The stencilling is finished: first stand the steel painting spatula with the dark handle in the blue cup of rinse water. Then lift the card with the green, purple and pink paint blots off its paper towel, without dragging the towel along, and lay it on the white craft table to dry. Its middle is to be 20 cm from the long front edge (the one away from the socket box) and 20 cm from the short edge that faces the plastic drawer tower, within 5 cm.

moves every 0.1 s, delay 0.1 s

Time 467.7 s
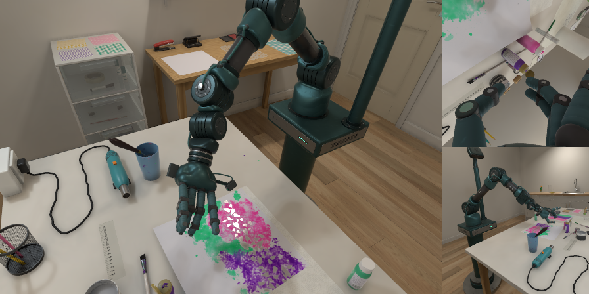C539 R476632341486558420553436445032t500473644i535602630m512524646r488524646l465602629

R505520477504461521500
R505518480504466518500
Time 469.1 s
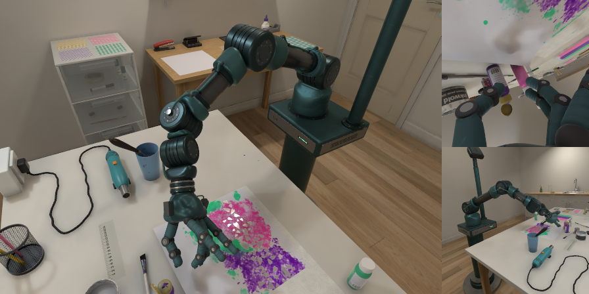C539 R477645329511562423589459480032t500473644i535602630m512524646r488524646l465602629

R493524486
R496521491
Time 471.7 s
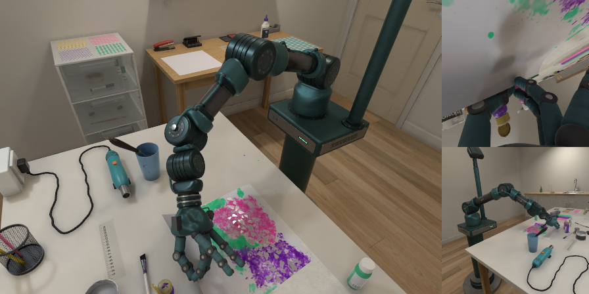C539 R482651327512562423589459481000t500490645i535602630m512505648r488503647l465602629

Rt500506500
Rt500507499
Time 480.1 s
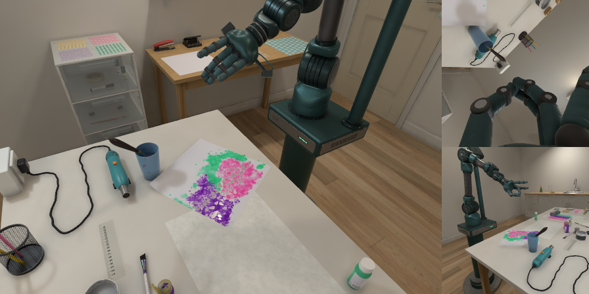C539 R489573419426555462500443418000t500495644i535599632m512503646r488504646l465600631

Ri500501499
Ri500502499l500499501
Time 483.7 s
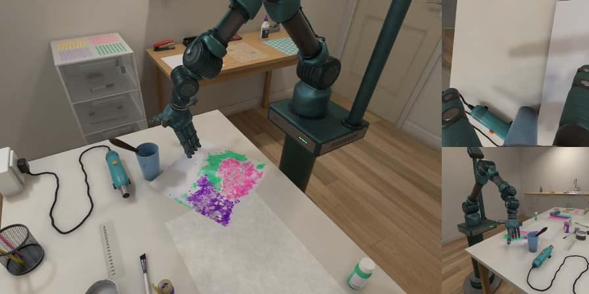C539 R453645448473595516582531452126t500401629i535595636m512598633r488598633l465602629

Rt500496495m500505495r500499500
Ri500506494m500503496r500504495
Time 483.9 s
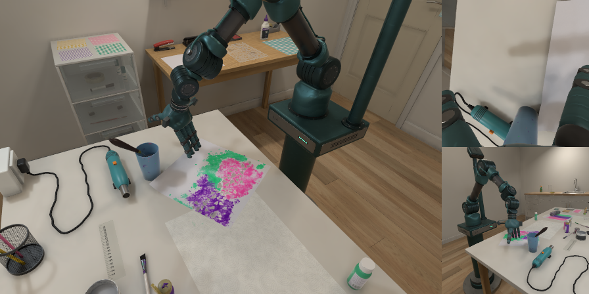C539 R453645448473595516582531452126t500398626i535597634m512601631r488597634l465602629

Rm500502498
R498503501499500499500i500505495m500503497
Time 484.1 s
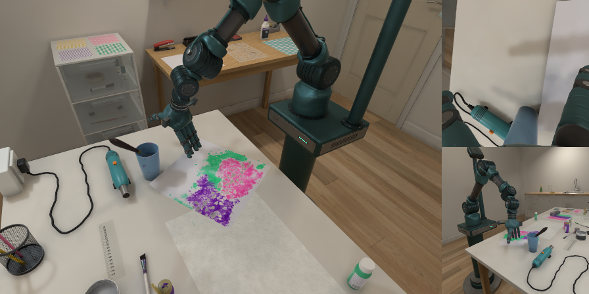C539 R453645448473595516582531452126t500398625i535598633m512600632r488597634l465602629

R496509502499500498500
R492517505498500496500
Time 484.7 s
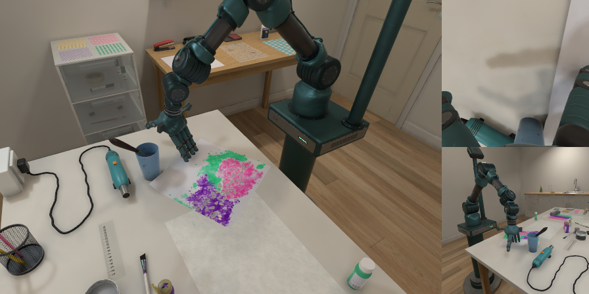C539 R448656450482598511584522451126t500398625i535598633m512599632r488598633l465602629

R498511501
R502505502500500500500
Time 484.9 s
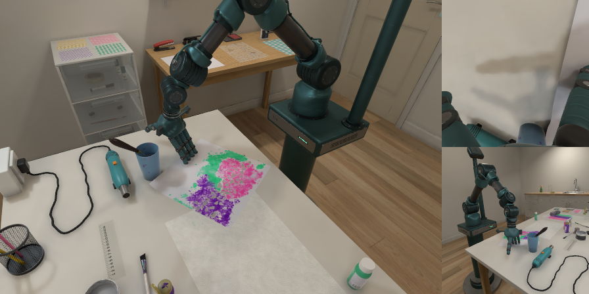C539 R448658450482598510585520451126t500397625i535598633m512600632r488598633l465602629

R506503505500501500500i500505495r500505495
R511503510500502501500i500500498m500504495r500500498
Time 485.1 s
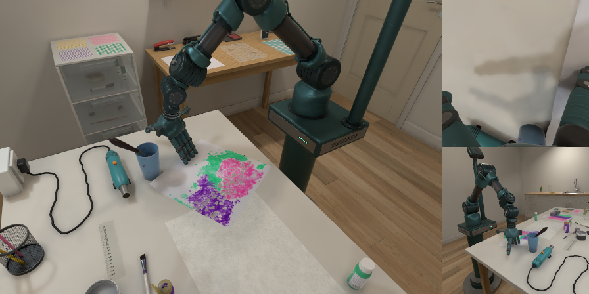C539 R449658451483598510585519450126t500397625i535599632m512600632r488599633l465602629

R515502515i500505493m500505495r500506493
R517502517501502501500i500503494m500505494r500503494
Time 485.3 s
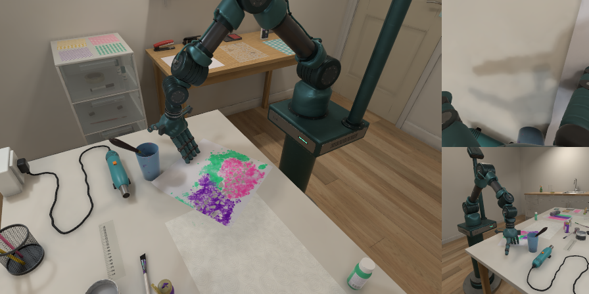C539 R451658454483598510584519449126t500397625i535600631m512600631r488600631l465602629

R518502518501502501500i500505494m500505493r500505494
R518501519501503501500i500506495m500505492r500504497
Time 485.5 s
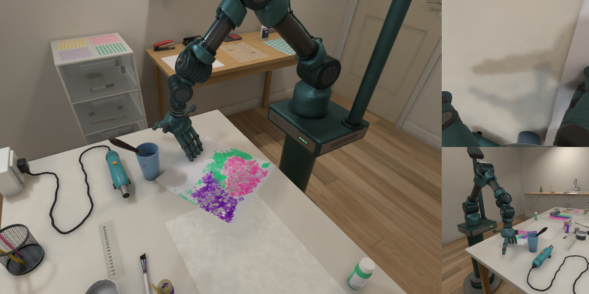C539 R454659456484598510583519448126t500397625i535597632m512601630r488598631l465602629

R517501520501503501500i500508493m500504494r500507495
R515501521501504501500i500508494m500502498r500506495
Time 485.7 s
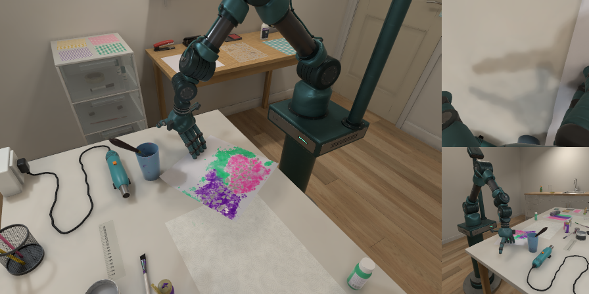C539 R458659461484598511582519446126t500397625i535600630m512602629r488601629l465602629

R513501522501505501500i500507494m500502498r500502498
R511501520501506501500i500507494r500501500
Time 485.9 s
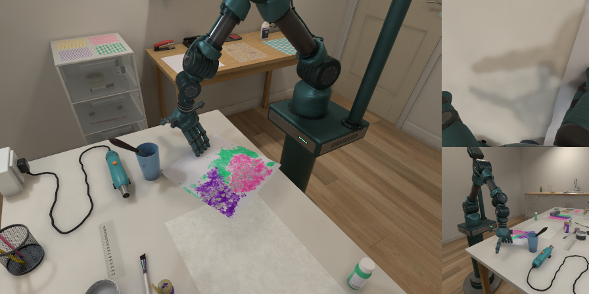C539 R461659465484598512580520443126t500397625i535603628m512602629r488601629l465602629

R508501516501505501500i500501499m500502497r500501499
R505500511i500499501m500502497
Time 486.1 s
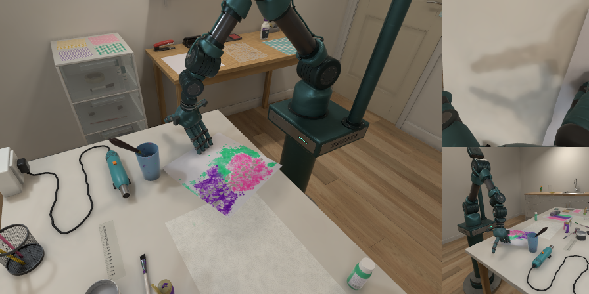C539 R462659468484598512578520440126t500397624i535604627m512603629r488603628l465602628

Rm500502496
R501501502m500502496
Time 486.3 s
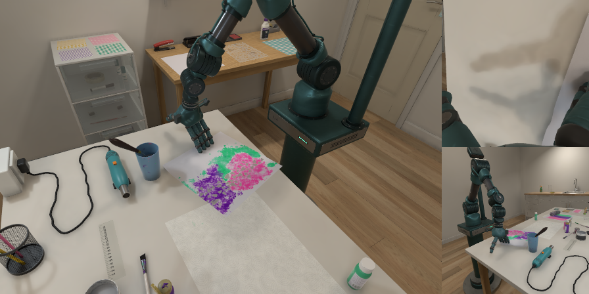C539 R463659470484598513577520440126t500397624i535603628m512603629r488602629l465603628

R500501500m500502495
Rm500502494
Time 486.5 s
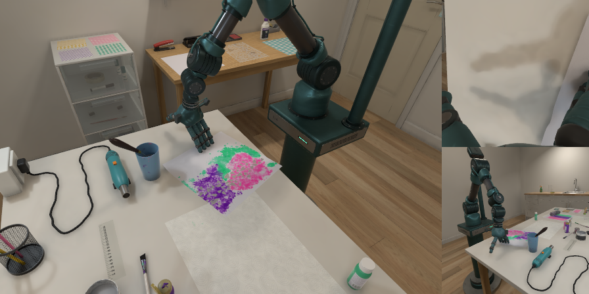C539 R463659470484598513577520440126t500397624i535603628m512603629r488601629l465603628

R500501501m500503493
R499501506500502501500m500505491
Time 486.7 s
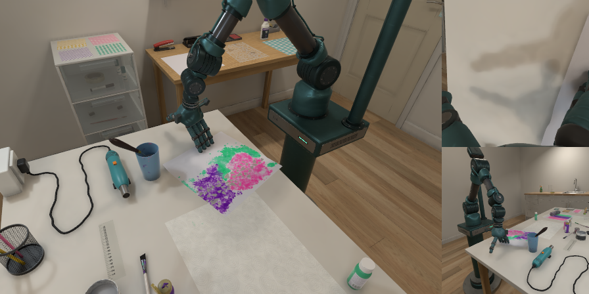C539 R463659470484598513577520440126t500397624i535603628m512603629r488601629l465603628

R498501513500504501500m500507489r500502499
R497500522500505500500m500508487
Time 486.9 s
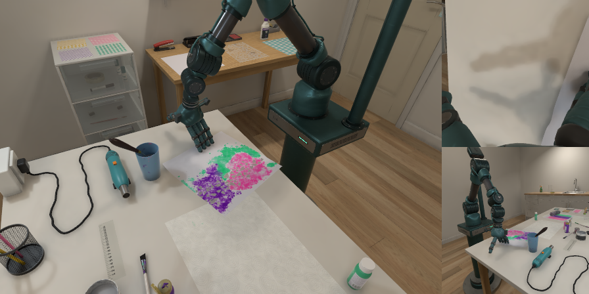C539 R463659472484598513576520438126t500397624i535603628m512605627r488602629l465603628

R497500527501506500500m500502497r500501499
R497500530501507501500m500499501r500499500
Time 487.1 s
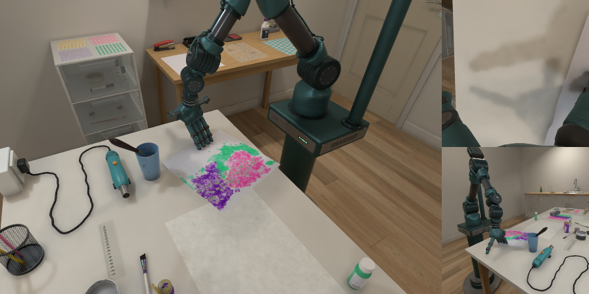C539 R462659478485598513573520435126t500397624i535603628m512608624r488603628l465603628

R496500530501507501500m500498502
R495501531500507500500
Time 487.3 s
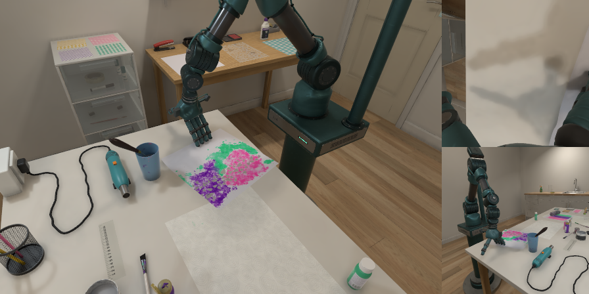C539 R461659483485598514570521431126t500397624i535603628m512604628r488602629l465603628

R493501529500507500500
R492501528500506500500
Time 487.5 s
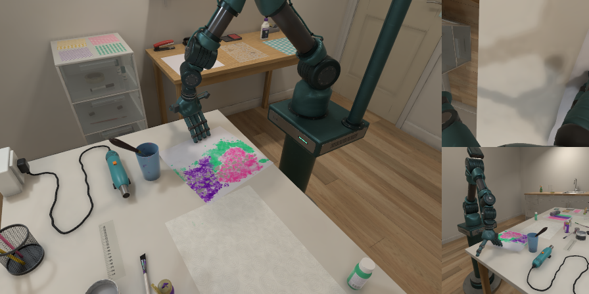C539 R460659489486598515566520428126t500397624i535603628m512604628r488601629l465603628

R490500528501505500500
R488500529501505501500
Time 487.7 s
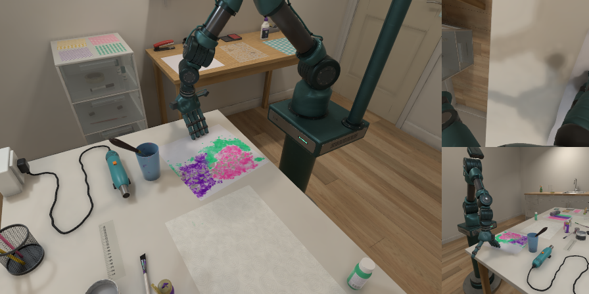C539 R458659495487598515564520426126t500397624i535603628m512603628r488601629l465603628

R487500528501505501500r500502498
R488501528501505500500m500502497r500503498
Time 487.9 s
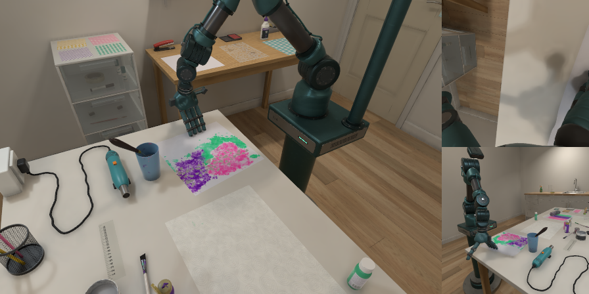C539 R456659501487598516561520423126t500397624i535603628m512603629r488601629l465603628

R487501527501505500500m500502497
R489501522501504501500m500502496
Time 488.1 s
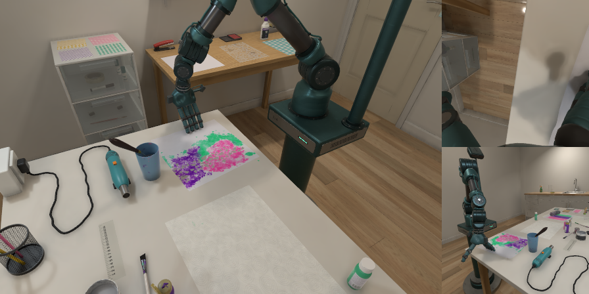C539 R453659506488598516558520421126t500397624i535603628m512603628r488604628l465603628

R492500517500503501500m500502496r500499500
R496500510m500502495r500499501
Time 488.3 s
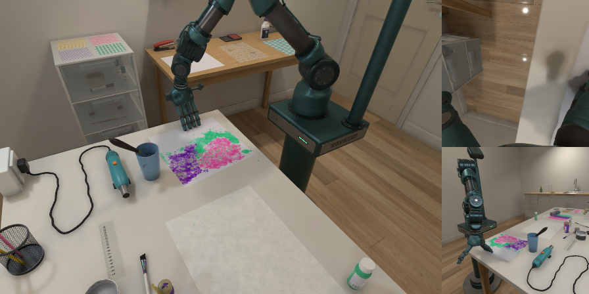C539 R451659510488598516557520420126t500397624i535603628m512603628r488604628l465603628

Rm500502495r500499501
Rm500503494
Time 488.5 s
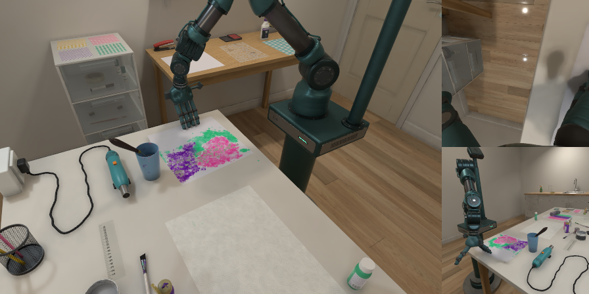C539 R451659511488598516556520420126t500397624i535603628m512603629r488603628l465603628

Rm500505491
Rm500506490
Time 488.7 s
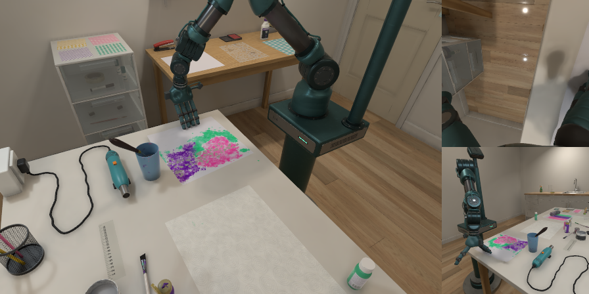C539 R451659511488598516556520420126t500397624i535603628m512604628r488603628l465603628

R500497500m500506490
R500491500m500502497
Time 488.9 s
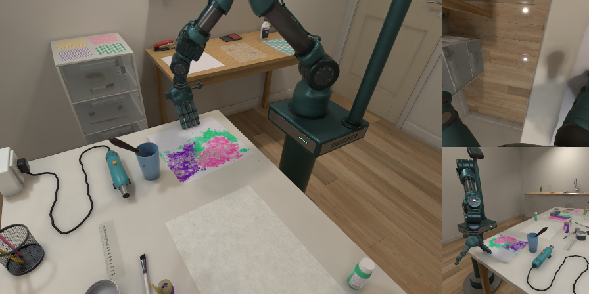C539 R451658511488598516556520420126t500397624i535603628m512606625r488603628l465603628

R500483500m500499500
R501475500m500499501
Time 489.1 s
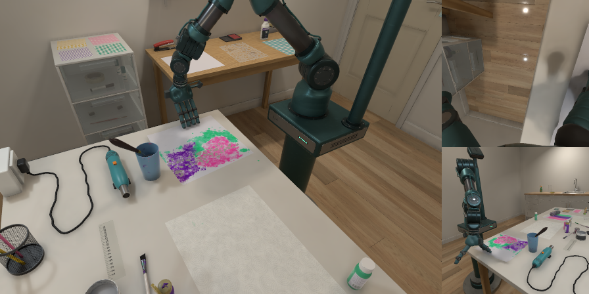C539 R451655511488598517556520420126t500397624i535603628m512605627r488603628l465603628

R503469500499502501500
R506465501496504504500m500502498
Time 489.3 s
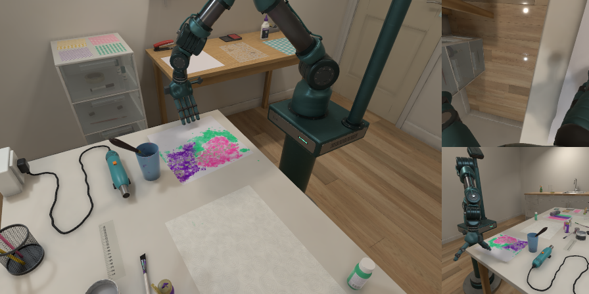C539 R451649511488598516555520419126t500397624i535603628m512603629r488603628l465603628

R509463502493506506500m500502498
R513461502491508508500
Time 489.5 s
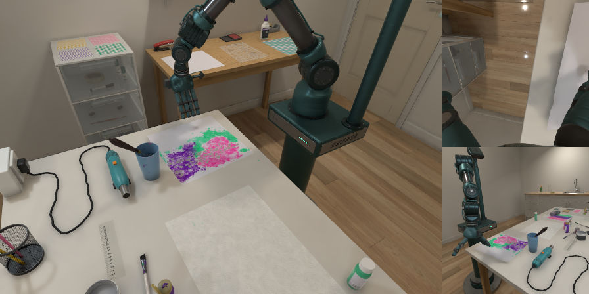C539 R453642511484598512551519416126t500397624i535603628m512602629r488603628l465603628

R515461502490509509500
R516460503489510509500
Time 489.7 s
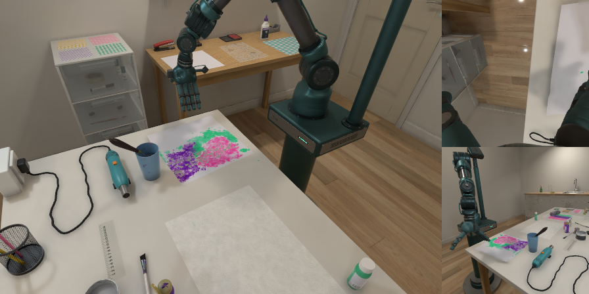C539 R456634511479597507545516412126t500397624i535603628m512602629r488603629l465603628

R514464502490508508500
R511470501492507507500
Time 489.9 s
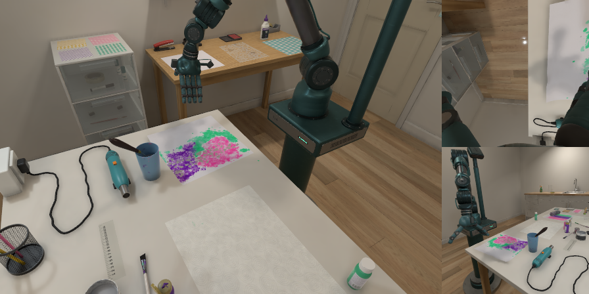C539 R459627512473596502538512409126t500397624i535603628m512602629r488603629l465603628

R508480501494505505500
R504491500497502502500
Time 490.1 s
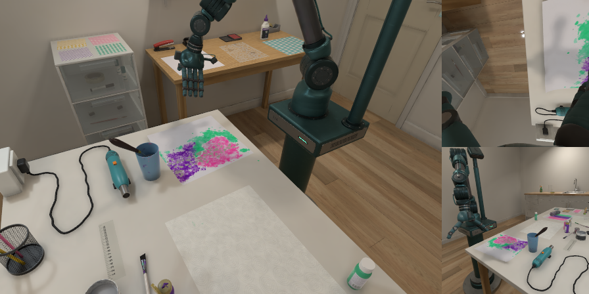C539 R460622512469595499534510407126t500397624i535603628m512602629r488603629l465603628

hold
hold
